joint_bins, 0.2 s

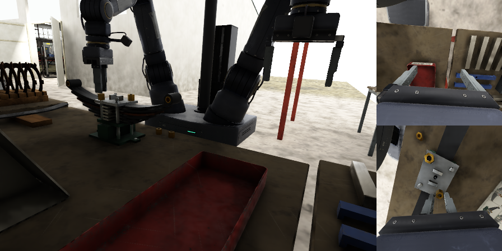R joints -40 27 -26 96 -9 66 79, 448 -122 160, 0 0 -100, 86 50 0, 25. L joints 11 4 -10 88 -18 81 -19, 376 423 234, 0 0 -100, 0 100 0, 110. Torso joints 443. Base. Camera 914 484 258, -82 -49 -28, -53 85 5

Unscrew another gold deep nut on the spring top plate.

129 129 128 130 128 124 128 59 128 128 128 128 128 128 128 255 128 128 128 128
